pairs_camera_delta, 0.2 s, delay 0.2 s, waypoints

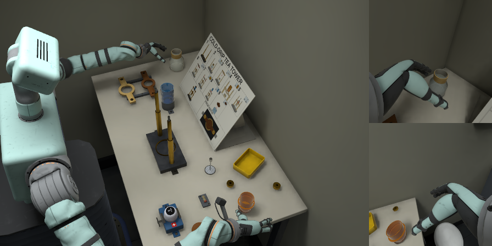R 211 288 1178, 26 -12 96, 94 24 -23, 81, tips 13 -10 103, 18 89 104, 3 90 105. L -97 -320 1799, 80 40 45, 0 75 -67, 78, tips 13 6 105, 18 -85 105, 3 -85 105. Base. Camera 2012, -1 -67 -75

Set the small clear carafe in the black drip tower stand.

R: position x=+0 y=+0 z=+0 rotation rx=+0.1 ry=+0.0 rz=+0.0 thumb thumb_x=+0 thumb_y=+0 thumb_z=+0 index index_x=+0 index_y=+0 index_z=+0 | L: position x=+14 y=-18 z=+22 rotation rx=+0.3 ry=-10.5 rz=-13.4 grip=-1 thumb thumb_x=+0 thumb_y=+0 thumb_z=+0 middle middle_x=+0 middle_y=+0 middle_z=+0 | base forward=+0 left=+0 turn_left=+0.0
